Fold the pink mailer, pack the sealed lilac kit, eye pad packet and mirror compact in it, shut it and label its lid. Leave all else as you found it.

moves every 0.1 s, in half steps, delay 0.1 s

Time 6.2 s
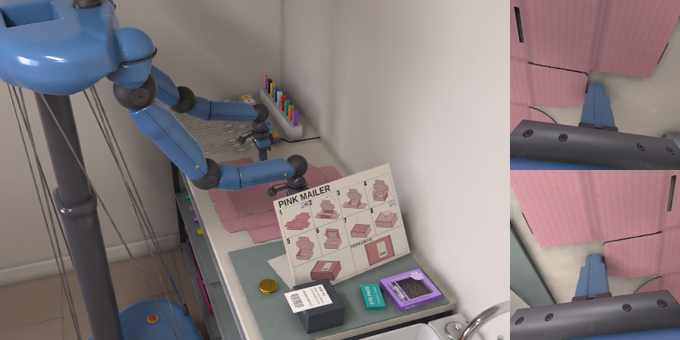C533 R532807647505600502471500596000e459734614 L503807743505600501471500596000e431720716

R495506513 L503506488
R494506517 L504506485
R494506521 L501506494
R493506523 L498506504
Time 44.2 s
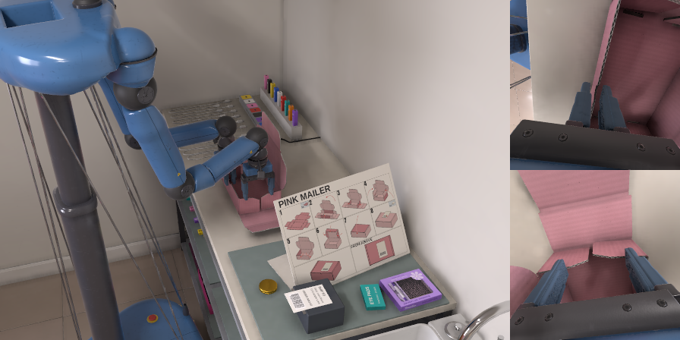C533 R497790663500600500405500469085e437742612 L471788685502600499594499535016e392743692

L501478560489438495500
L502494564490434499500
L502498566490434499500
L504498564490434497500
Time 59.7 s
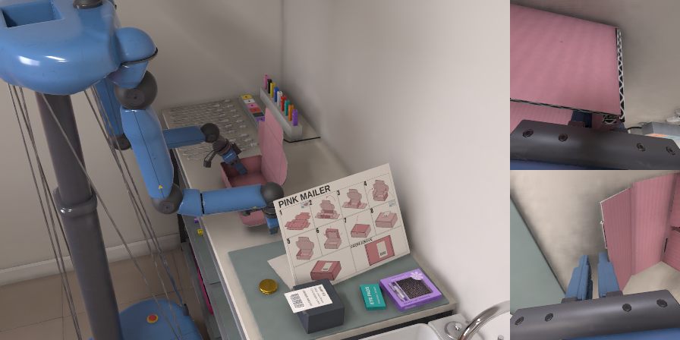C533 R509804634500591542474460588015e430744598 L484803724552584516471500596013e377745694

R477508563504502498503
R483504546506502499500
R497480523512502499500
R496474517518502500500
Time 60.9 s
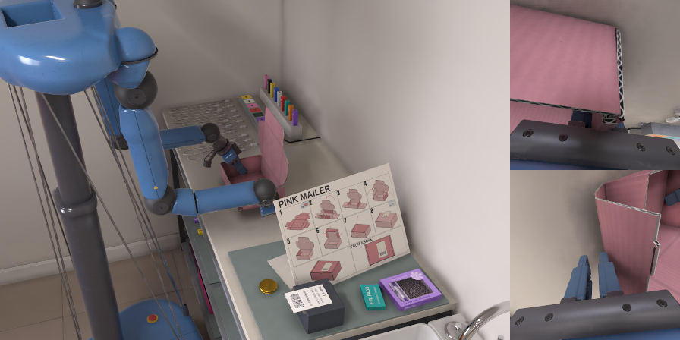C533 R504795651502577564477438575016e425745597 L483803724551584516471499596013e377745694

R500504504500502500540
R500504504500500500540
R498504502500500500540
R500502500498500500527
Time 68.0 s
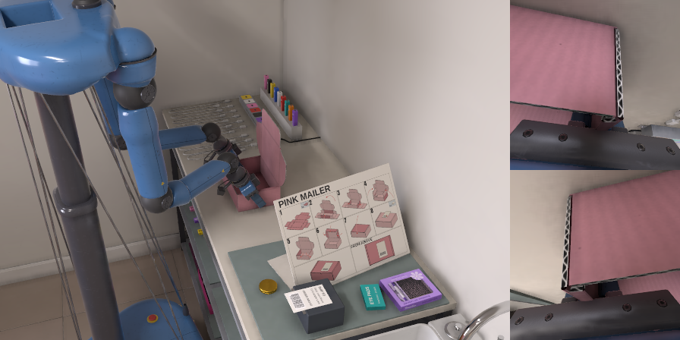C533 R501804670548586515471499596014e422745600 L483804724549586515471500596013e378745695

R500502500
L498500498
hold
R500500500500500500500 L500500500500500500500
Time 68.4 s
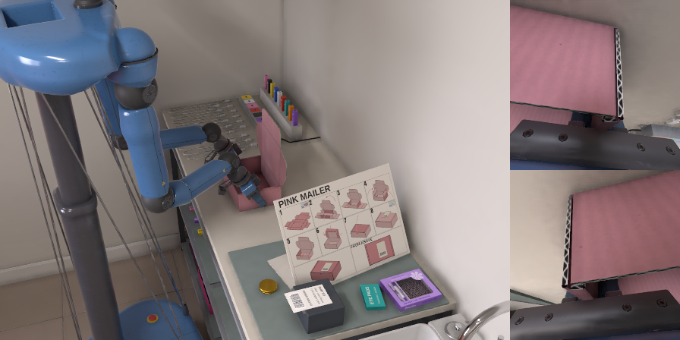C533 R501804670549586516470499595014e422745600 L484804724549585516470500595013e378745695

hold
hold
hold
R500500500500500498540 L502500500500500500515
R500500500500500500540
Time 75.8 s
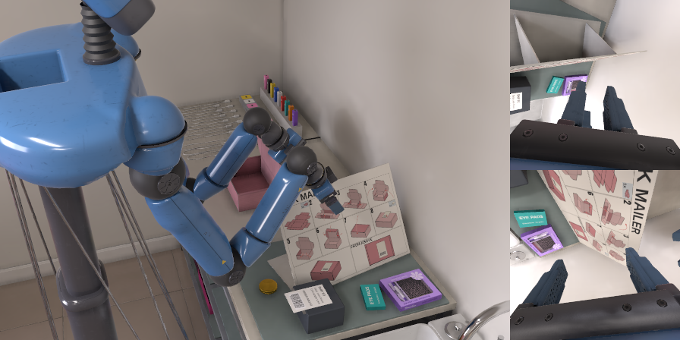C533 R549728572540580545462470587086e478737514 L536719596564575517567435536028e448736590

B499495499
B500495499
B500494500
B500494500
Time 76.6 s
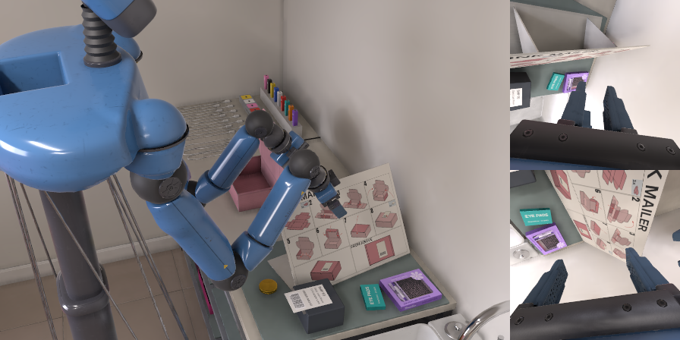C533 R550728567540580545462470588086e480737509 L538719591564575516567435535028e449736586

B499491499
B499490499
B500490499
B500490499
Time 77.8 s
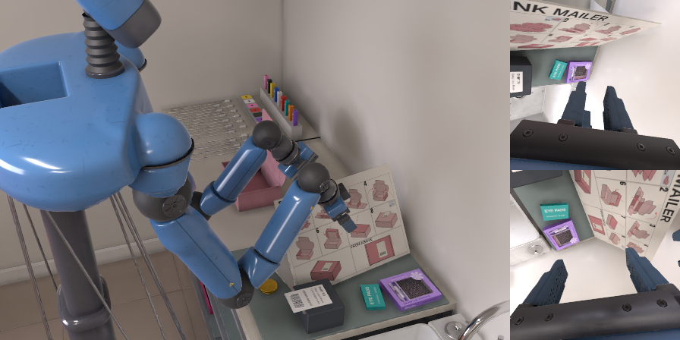C533 R555728551540580544463470588086e484737495 L543719576564575516568435534028e454736572

B500491499
B499492499
B499492499
B500493499
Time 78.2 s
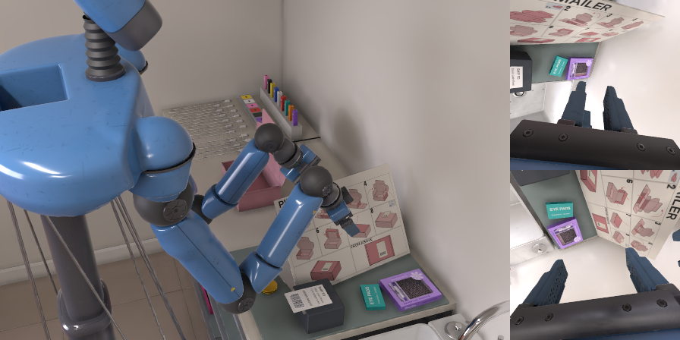C533 R556728547540580544463470588086e485737491 L544719572564575516568435534028e455736568

B500493500
B499495500
B500495499
B500496499
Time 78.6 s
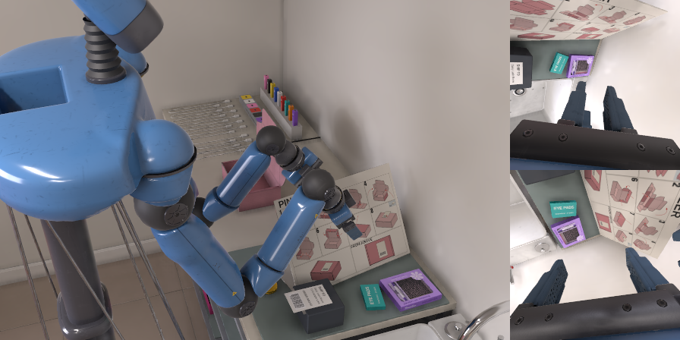C533 R557728544540580544464470588086e486737488 L545719569564575515568435534028e456736565

B500497500
B500498500
hold
hold
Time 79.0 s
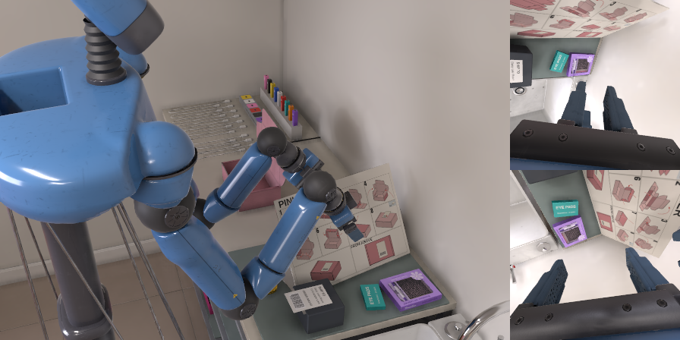C533 R558728543540580544464470588086e486737487 L546719567564575515568435534028e457736564

hold
hold
hold
hold
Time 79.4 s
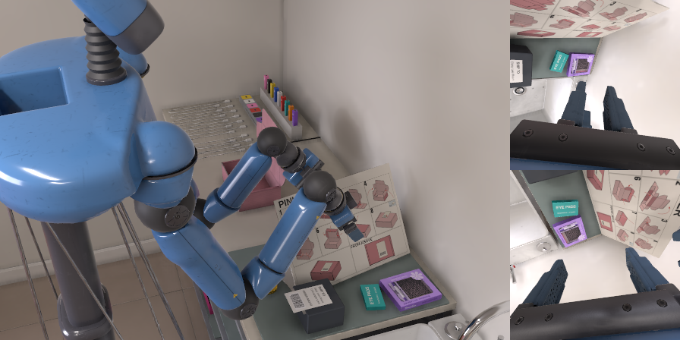C533 R558728543540580544464470588086e486737487 L546719567564575515568435534028e457736564

hold
hold
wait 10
B500500497
B500500486
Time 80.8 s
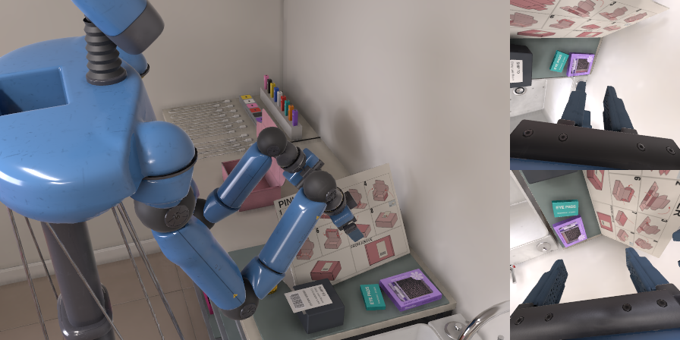C533 R558728543540580544464470588086e486737487 L546719567564575515568435534028e457736564

B500500469
B500500456
B500500453
B500500461
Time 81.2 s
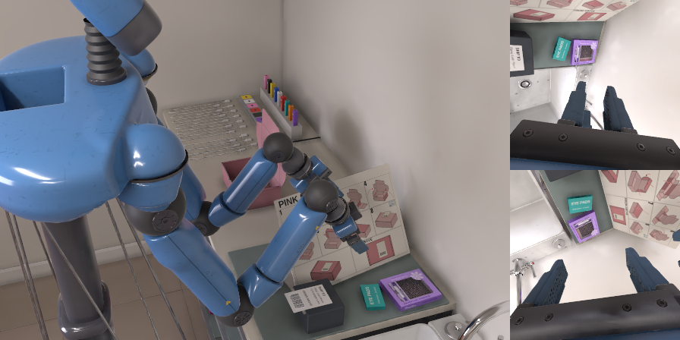C533 R560728528545580540473470591086e484737481 L551719554566575508571435527028e461736561

B500500478
hold
hold
hold
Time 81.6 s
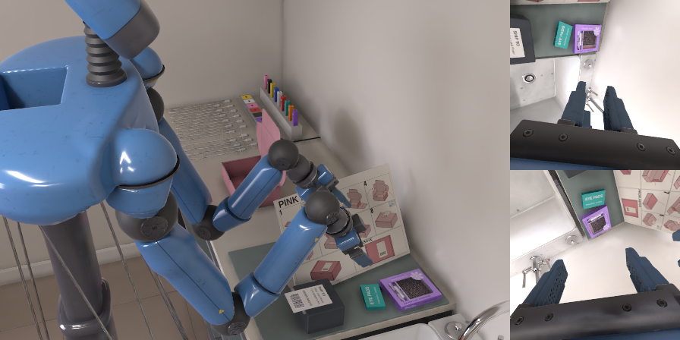C533 R561728520547580537478469593086e481737476 L553719546566575505572435522028e465736557

hold
hold
hold
hold
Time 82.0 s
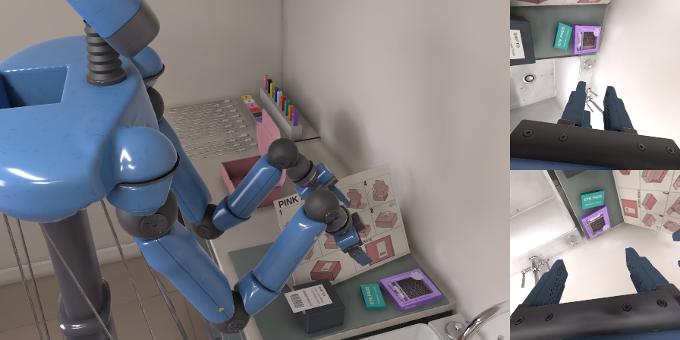C533 R561728520547580537478470593086e481737476 L553719546566575505572435523028e465736557

hold
hold
hold
R500508500e500508500 L500508500e500508500
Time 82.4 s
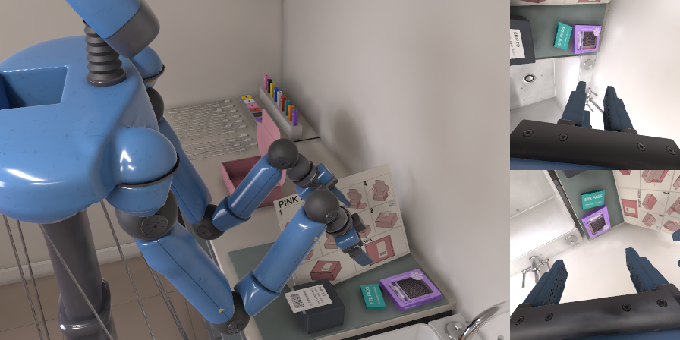C533 R561728520547580537478470593086e481737476 L553719546566575505572435523028e465736557

R500522498e500522500 L500522498e500522500
R500536498e500536500 L500536498e500536500
R500546500e496542498 L500546500e496544500
R500552500e494544497 L500552502e492546503
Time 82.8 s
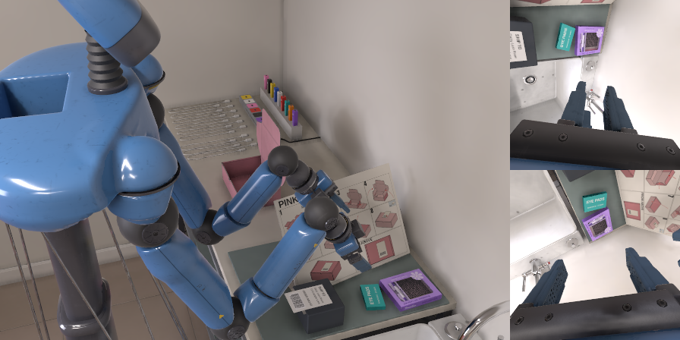C533 R561734520547580537478470593086e481742476 L553725546566575505572435523028e465740557

R500544502e496542498 L500544502e496542500
R500538502e500540500 L498538500e500540500
R500536500e502540500 L498536498e502540500
R500540498e500542500 L500540498e500540500
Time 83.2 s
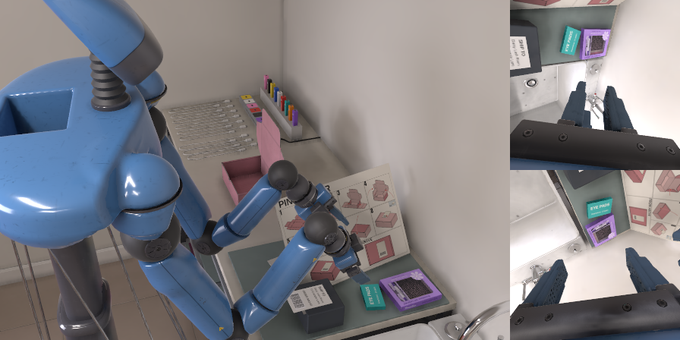C533 R561744520547580537478470593086e480751476 L553735546566575505572435523028e464750558

R500538498e500540500 L502538500e502540500
R500540500e500540500 L500540500e500540500
R500540502e500540500 L498540500e500540500
R498538500e500540500 L498538500e502540500
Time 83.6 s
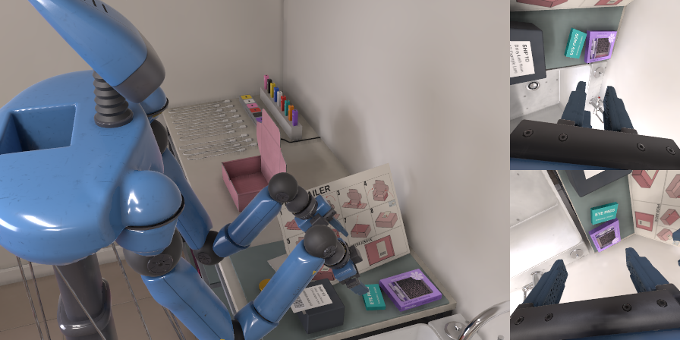C533 R561753520547580537478470593086e480760476 L553744546566575505572435523028e464759558

R498530500e506538503 L500530500e508536499
R500516500e508526503 L500516500e510526497
hold
hold
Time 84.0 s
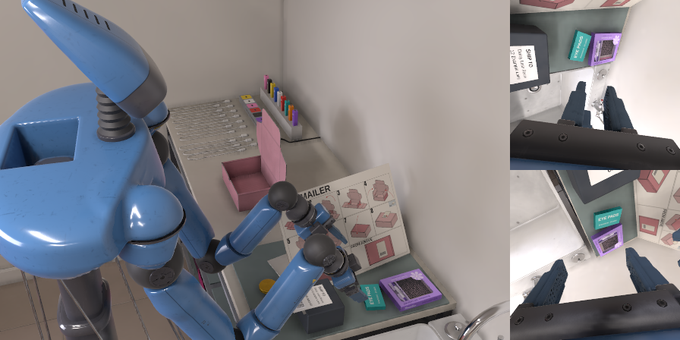C533 R561759520547580537478470593086e481768476 L553749546566575505572435523028e465767557

hold
hold
hold
R522512512500498498500 L520518512500498502485
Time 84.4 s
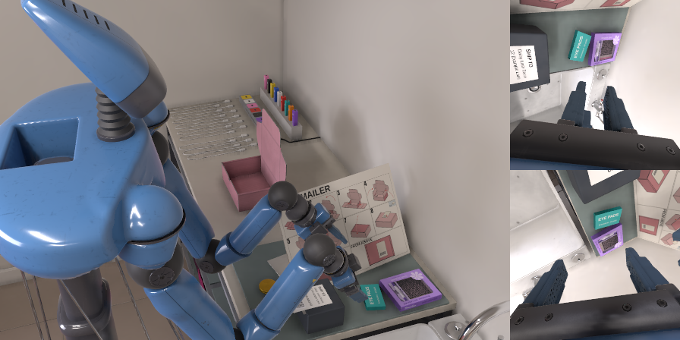C533 R561759520547580537478470593086e481768476 L553749546566575505572435523028e465767557

R545524527502496496500 L543536525503496506500
R565534541504496496500 L563550539503494508500
R580540549503496494500 L576560545503492508500
R587542552503496492500 L580564549503492510500
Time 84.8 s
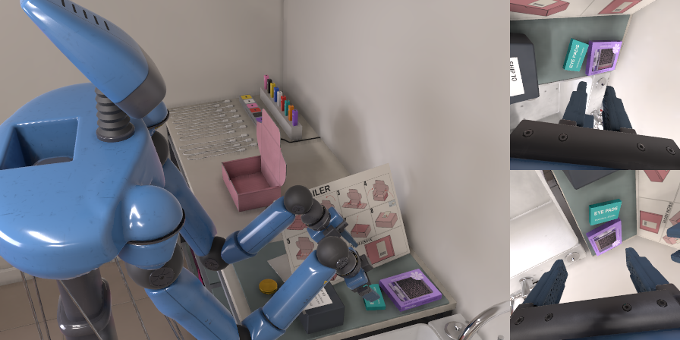C533 R572764527548578539475469592086e484767478 L563758552562578509574438524019e467766559

R587542552503496492500 L580564549503492510500
R587542552503494492500 L578564547501494510500
R587542552501496492500 L578564547501494512500
R587542552499496494500 L578564547502494514500
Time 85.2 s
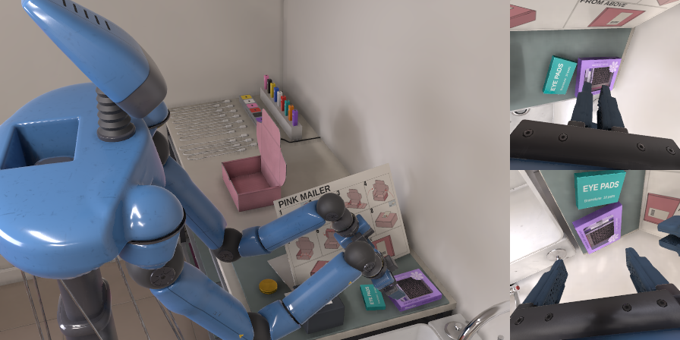C533 R592774538550575542470469590086e493761482 L581773563554583513578444527013e477761562

R584544550 L578564545500496516500
R574544544 L571560542498496514500
R563546537500500498500 L563556539499496512500
R548540529 L548548531501498508500
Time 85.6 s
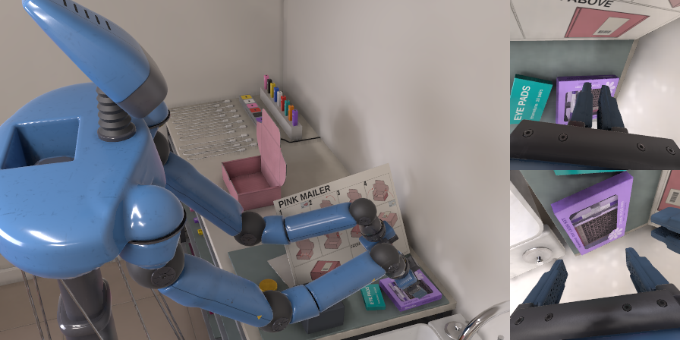C533 R609785548551575543468470590086e505750489 L598787573544589515583454531013e491749566

R533530520 L537536524
R518516512 L522522514500500500500
R505504505 L509508505
hold
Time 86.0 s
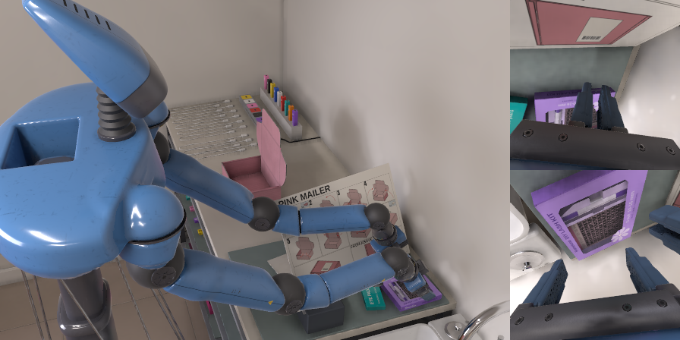C533 R616791552551574543468471590086e513740493 L605795577541590515585457531013e501738568

hold
hold
hold
hold
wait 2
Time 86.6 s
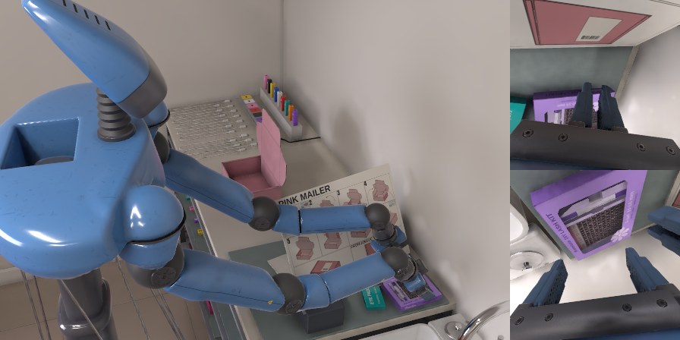C533 R615791552551574543468471590086e513740493 L605795577541590515584456531013e501738568

R494506501500498500500 L492506499
R488516501 L488514497
R490526501 L492526497
R496532500 L498534498
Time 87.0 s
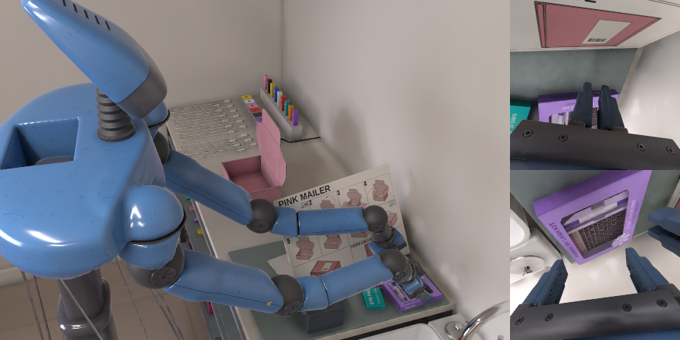C533 R614793552551574543467471590086e512741493 L604797577541590515584456531013e500740568

R500530500 L500530498
R500520500 L500520498
R500508500 L500510500
hold
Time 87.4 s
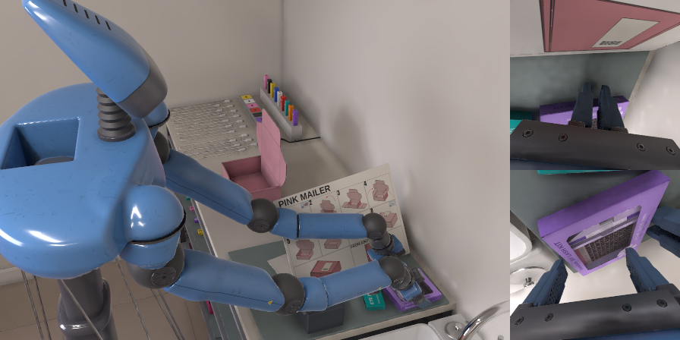C533 R614799552551574543467470590086e513741493 L603803576541590515584456531013e500739568

hold
hold
R500500500
hold
R498500502 L502500496
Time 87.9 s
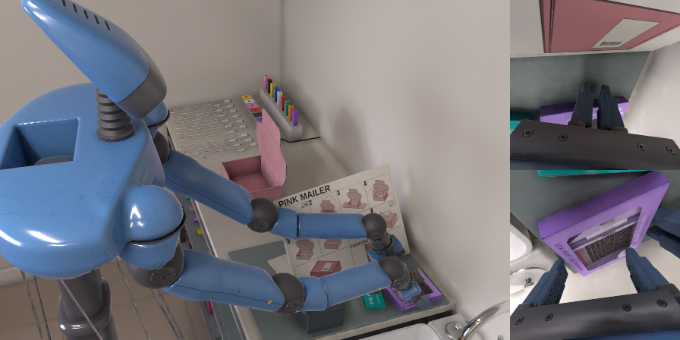C533 R614799552551574543467471590086e513740493 L603803576541590515584456531013e500739568

R497502508 L503500492
R497502512 L505498489
R497500510 L505498489498500500500
R497498506 L503498492
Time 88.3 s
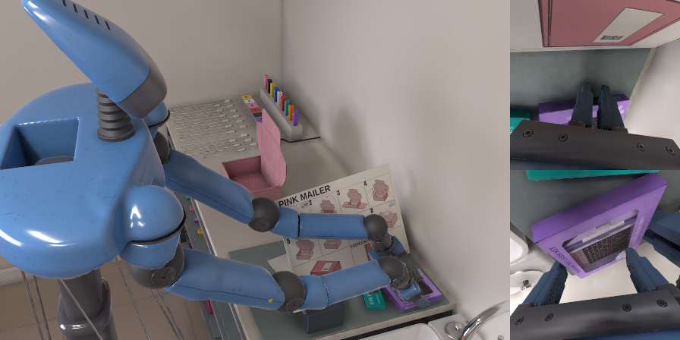C533 R614800554551574543467471590087e513739494 L604803575541590516584456531013e501737567

R497494506500498500500 L501496492
R497480506 L501482492
R497456506 L501458494
R495434507 L499436494
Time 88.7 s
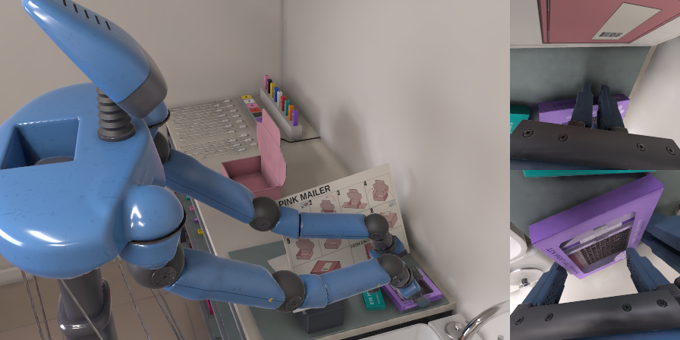C533 R614798554551575542467472590088e513740494 L604802575541590515584457531013e501737567

R495422505 L499424492
R497424506 L501424494
R497432506 L501434494
R497454506 L501456494
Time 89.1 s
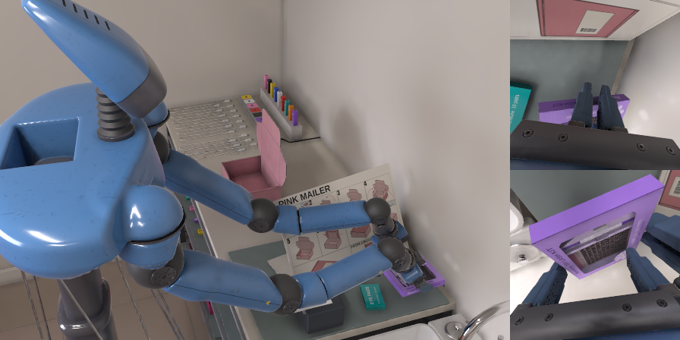C533 R613783554551575542467472590088e512741494 L604787575541590515584456531013e500738567

R499478506 L501480494
hold
hold
hold
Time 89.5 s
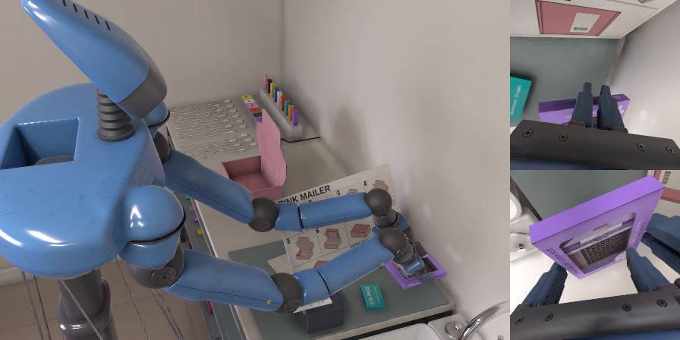C533 R613778554551575542467472590088e512741494 L604781575541590515584457531013e501738567

R480474504504502496500 L489478489501502494500
R464452504505504491500 L474456487503504490500
R450436504507504487500 L462440486502508486500
R442426503508506485500 L456430485502508484500
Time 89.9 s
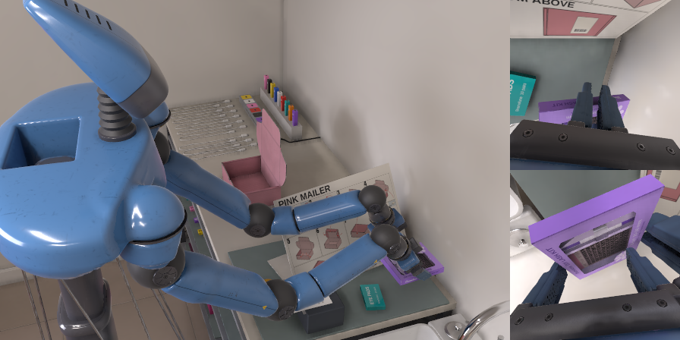C533 R609771554556572542468473591088e508745493 L601775574545588516583452529013e497742566

R440424501508506485500 L454428485502508484500
R442424503506504483500 L454426485502508484500
R444424503506504483500 L456428487504508483500
R442424503508504485500 L456428487504508483500
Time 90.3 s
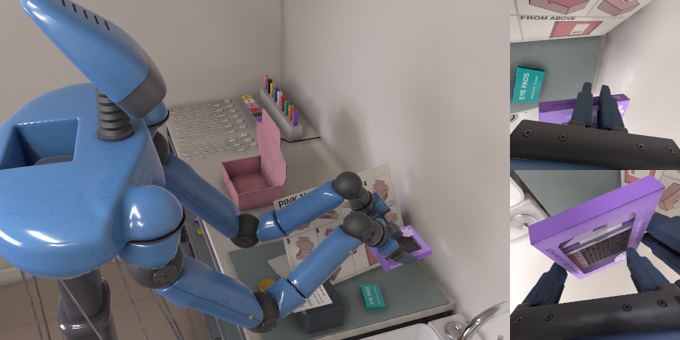C533 R597755552567563540469474591088e498754492 L590758573557581516577441523013e489751566

R442424501508504485500 L456428485502508484500
R440422501508506485500 L454426485502508484500
R440422501508506485500 L454426485504508483500
R442422501508504483500 L454424485504508483500
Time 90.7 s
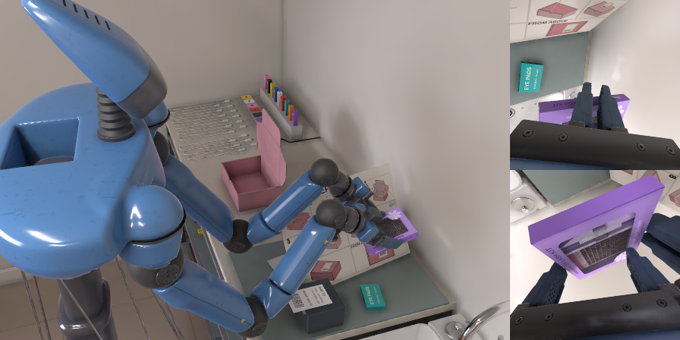C533 R585738551576552538471475592088e491759492 L580742572568572515570431517013e484756566

R442422501508504483500 L456426485502508486500
R444426501506504485500 L456428485502508486500
R452438502507502487500 L464438486503506488500
R462452502507500489500 L472454487503506490500
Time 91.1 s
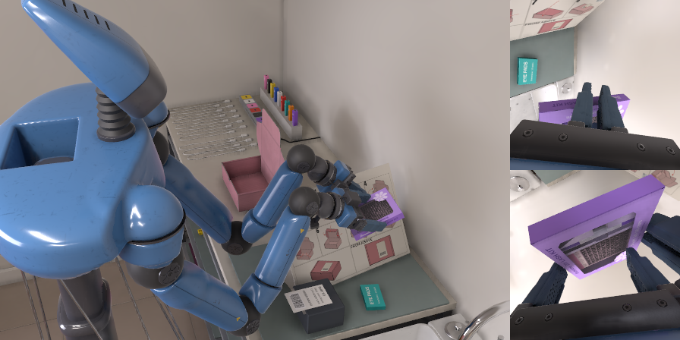C533 R574723549584542536472475593088e487760495 L570726571576563514562422512013e482757565

R476472505 L484474488
L497492490
hold
hold
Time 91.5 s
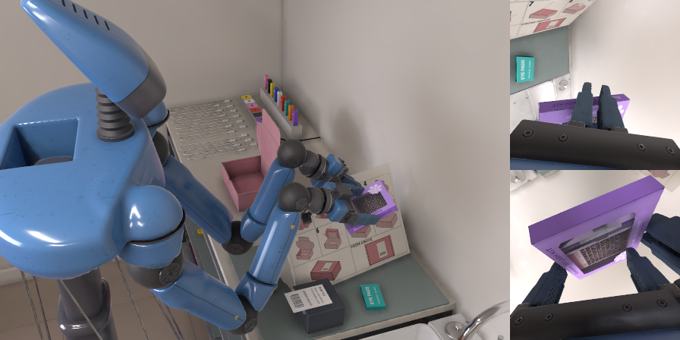C533 R570718548585538536472475593088e485760496 L567722570579560513559420510013e483756565

hold
R495496509502498500500
hold
hold
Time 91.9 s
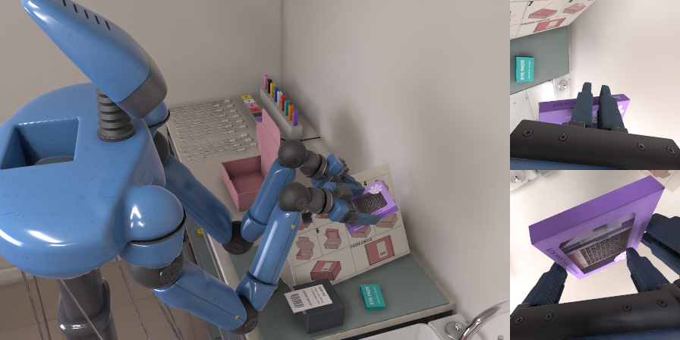C533 R570718548585538535473475593088e486760496 L567722570579560513560420510013e483756565

B499502501
B498504503
B498505504
B498506505
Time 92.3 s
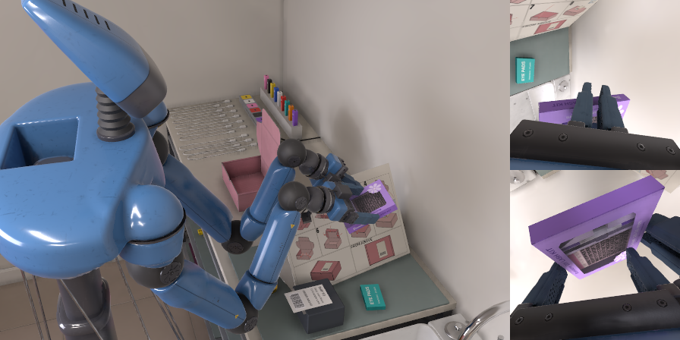C533 R570718550585538536472475593088e485760497 L566722572578560514560420510013e482756566

B497508505
R495498509 B497509506
B497509506
B496509506
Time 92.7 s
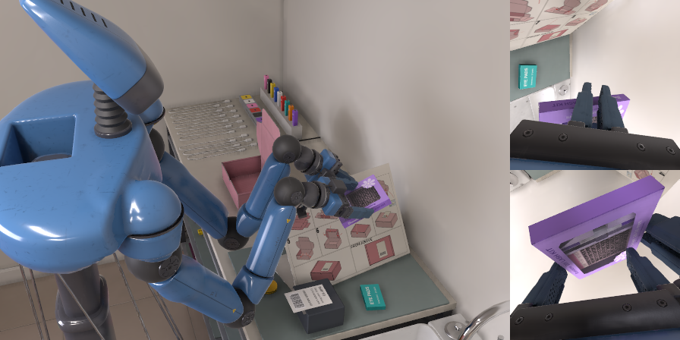C533 R567718556585538537470475592088e483760501 L563722578578560515559420511013e479756570

B496509507
B497509507
B497509506
B496508506
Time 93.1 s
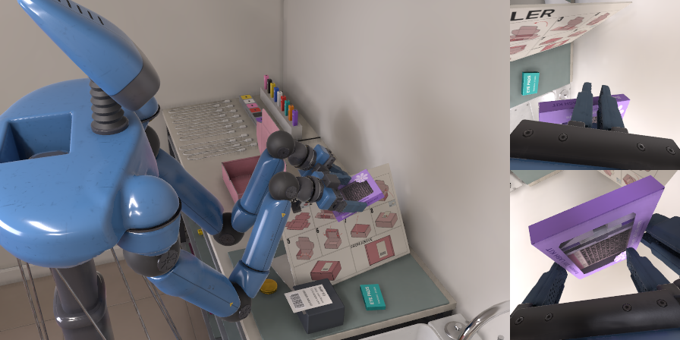C533 R564718563584538539469475592088e481760506 L559721585578560517559420512013e476756575

B497507506
B498506504
L501500490 B498505503
B498504503
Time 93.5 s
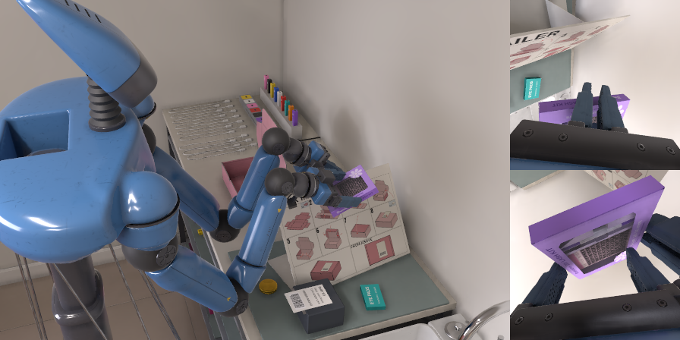C533 R561718568583538540467476591088e479760510 L556722590578560518559420513013e473756579

hold
hold
B500501501
B499502502
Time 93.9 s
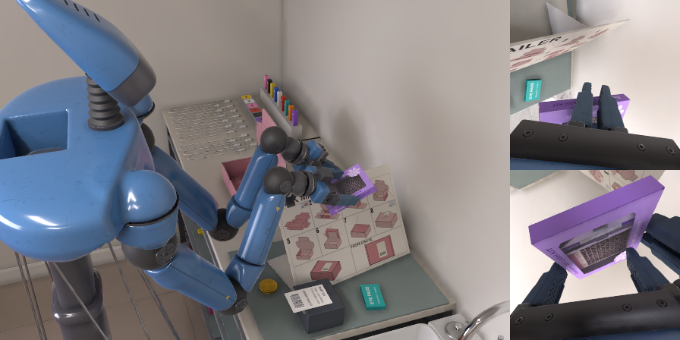C533 R560718569583538541467476591088e479760511 L555722591578560518559420513013e472756580

B498504503
B498506504
B498507505
B497507505
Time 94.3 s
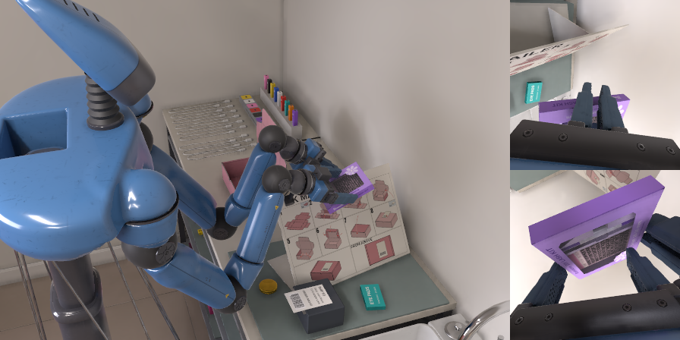C533 R559718572583538542466475591088e478760514 L554722594577560519559420514013e470756582

B496508506
B496509506
B497509506
B497509507
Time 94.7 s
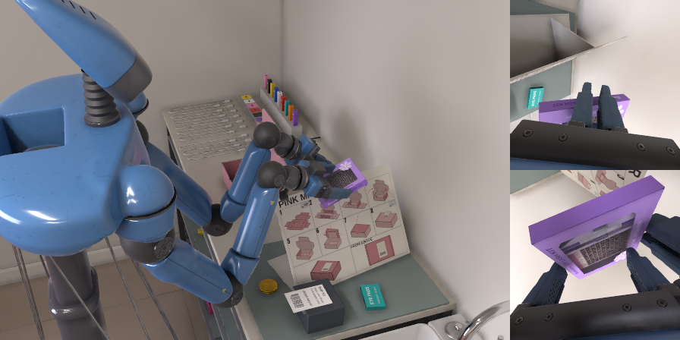C533 R555718578582538543464475590088e476760518 L550722600577560520558420515013e467756586

B496509507
B496509506
B497508506
B498507505
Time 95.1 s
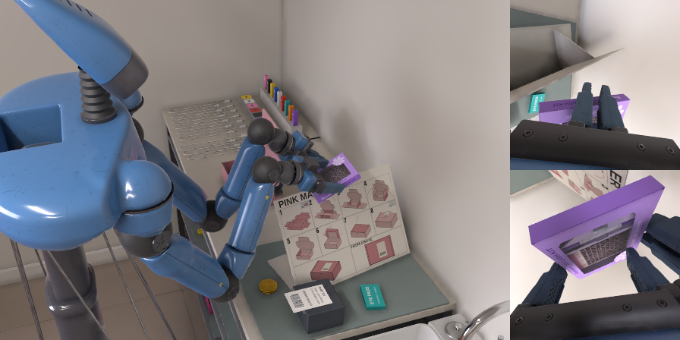C533 R551718585581538545462476589088e473760523 L546722606577560522558420516013e463756590

B498506504
B498505503
B499503502
hold
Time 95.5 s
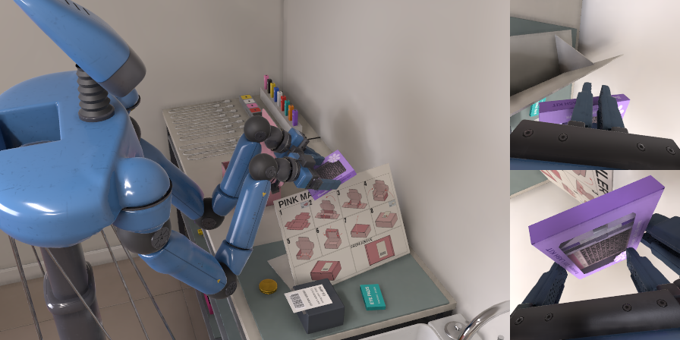C533 R549718588580538546461476589088e471760526 L543722610576560523558420517013e460756594

B499501501
B498503503
B499504503
hold
